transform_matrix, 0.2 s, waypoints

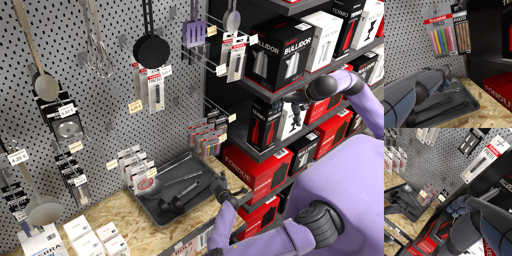R 348 49 1479, 0 0 -100, 100 0 0, 83, tips 17 -11 104, 26 92 107, 7 92 107. L 482 206 1061, 29 -50 -82, -95 -8 -29, 0, tips 58 -82 68, 26 -78 102, 7 -78 102. Camera -182 889 2250, 59 -46 -66, -61 -79 0
right matrix: 0.000 1.000 -0.002 0.348 1.000 0.000 -0.001 0.049 -0.001 -0.002 -1.000 1.479; gripper: 0.083; thumb: 0.017 -0.011 0.104; index: 0.026 0.092 0.107; middle: 0.007 0.092 0.107
left matrix: -0.078 -0.954 0.288 0.482 -0.864 -0.080 -0.497 0.206 0.498 -0.288 -0.818 1.061; gripper: 0.000; thumb: 0.058 -0.082 0.068; index: 0.026 -0.078 0.102; middle: 0.007 -0.078 0.102

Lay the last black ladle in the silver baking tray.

done
